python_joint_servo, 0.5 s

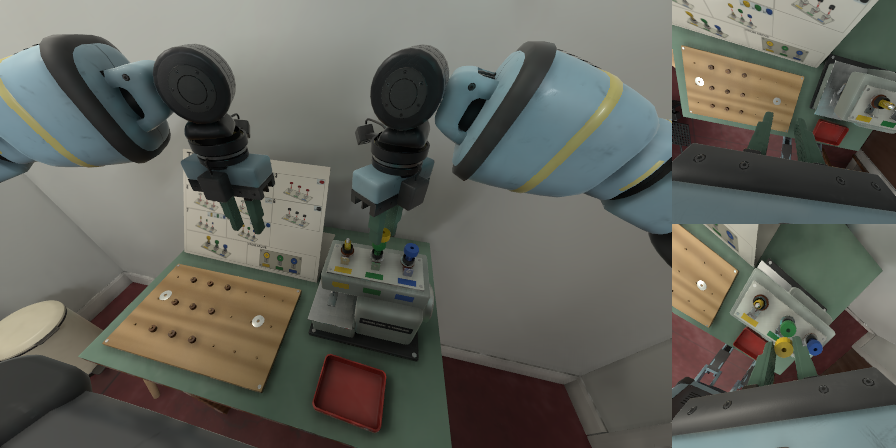R joints 128 10 -80 87 99 -102 -153, 485 5 248, 0 0 -100, 77 -63 0, 25. L joints 136 51 -89 112 107 -100 63, 452 234 248, -1 0 -100, 1 -100 0, 31. Torso joints 386. Base. Head 13 41. Camera 204 19 504, 73 17 -66, 23 -97 0
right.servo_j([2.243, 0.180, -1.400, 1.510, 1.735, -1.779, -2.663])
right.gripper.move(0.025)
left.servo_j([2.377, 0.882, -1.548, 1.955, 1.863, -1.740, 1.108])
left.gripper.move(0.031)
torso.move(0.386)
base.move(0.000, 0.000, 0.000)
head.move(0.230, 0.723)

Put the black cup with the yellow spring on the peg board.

right.servo_j([2.222, 0.504, -1.352, 1.815, 1.785, -1.823, -2.674])
right.gripper.move(0.019)
left.servo_j([2.354, 0.556, -1.543, 1.756, 1.852, -1.701, 1.230])
head.move(0.228, 0.723)
